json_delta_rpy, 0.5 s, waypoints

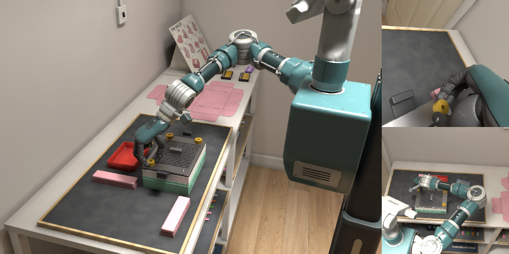R 509 39 112, -1 -2 -100, 70 71 -2, 18, tips 17 29 125, 24 62 125, 6 62 126, -10 40 60, -21 41 54. Base. Camera 20 855 743, 35 -81 -48, -91 -41 2

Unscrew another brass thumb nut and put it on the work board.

{"arm": {"position": {"x": -0.5, "y": 1.0, "z": 1.8}, "rotation": {"roll": 0.9, "pitch": -0.4, "yaw": 39.2}, "grip": 0.04, "thumb": {"thumb_x": -0.9, "thumb_y": 17.2, "thumb_z": -5.1}, "index": {"index_x": -1.5, "index_y": -8.5, "index_z": -2.7}, "middle": {"middle_x": -0.1, "middle_y": -8.6, "middle_z": -3.2}, "ring": {"ring_x": 0.0, "ring_y": 1.0, "ring_z": -3.0}, "little": {"little_x": -0.4, "little_y": 1.0, "little_z": -2.8}}, "base": {"forward": 0.2, "left": 0.0, "turn_left": 0.0}}
